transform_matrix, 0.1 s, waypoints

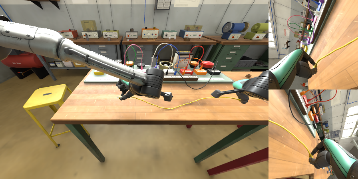R 475 -490 930, -4 -59 -80, 94 -29 16, 2, tips 15 34 124, 16 56 126, 7 44 67, -10 42 60, -22 41 54. L 493 56 930, 6 57 -82, -99 -5 -11, 1, tips 14 -36 124, 16 -58 126, 7 -44 67, -10 -41 59, -22 -40 54. Base. Head 0 27. Camera 188 0 1223, 77 0 -64, 0 -100 0
right matrix: 0.328 0.944 -0.044 0.475 0.751 -0.288 -0.595 -0.490 -0.574 0.162 -0.803 0.930; gripper: 0.002; thumb: 0.015 0.034 0.124; index: 0.016 0.056 0.126; middle: 0.007 0.044 0.067; ring: -0.010 0.042 0.060; little: -0.022 0.041 0.054
left matrix: 0.097 -0.993 0.062 0.493 -0.823 -0.045 0.567 0.056 -0.560 -0.106 -0.821 0.930; gripper: 0.001; thumb: 0.014 -0.036 0.124; index: 0.016 -0.058 0.126; middle: 0.007 -0.044 0.067; ring: -0.010 -0.041 0.059; little: -0.022 -0.040 0.054
base: 0.000 0.000 0.000
head: 0.001 0.471

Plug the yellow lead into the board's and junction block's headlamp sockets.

right matrix: 0.387 0.922 -0.034 0.480 0.764 -0.340 -0.549 -0.462 -0.517 0.186 -0.835 0.941; gripper: 0.000; thumb: 0.016 0.039 0.123; index: 0.017 0.051 0.124; middle: 0.006 0.044 0.066; ring: -0.010 0.040 0.059; little: -0.021 0.041 0.054
left matrix: 0.114 -0.991 0.066 0.506 -0.861 -0.065 0.505 0.067 -0.496 -0.114 -0.861 0.941; gripper: 0.000; thumb: 0.015 -0.042 0.124; index: 0.017 -0.053 0.125; middle: 0.007 -0.044 0.068; little: -0.021 -0.040 0.054
